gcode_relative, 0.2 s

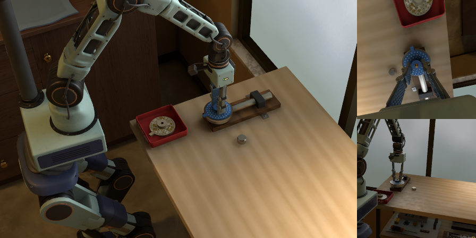R 490 -60 881, 1 0 -100, -8 100 0, 31. Camera -55 -1313 2273, 21 65 -73, 94 -34 -4

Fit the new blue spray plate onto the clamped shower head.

G91 G1 X0.1 Y0.0 Z-2.6 A0.0 B0.0 C0.0 S22.9
